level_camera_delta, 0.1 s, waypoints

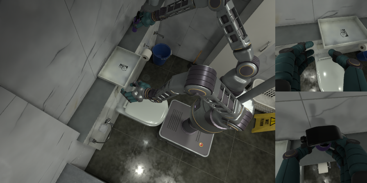R 57 1216 1246, -61 70 38, 53 -1 85, 49, tips 0 -36 231, 37 31 233, 0 41 235, -37 32 234. L -2 1262 559, -58 69 43, 58 -3 81, 60, tips 0 45 232, 37 -43 234, 0 -43 235, -37 -43 235. Camera 2305, 5 92 39, 100 -5 0

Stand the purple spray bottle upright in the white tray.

R486499469499499501485t500507498i500500500m500489497r500499500 L500500500500500500499t500500500i500500500m500500500r500500500
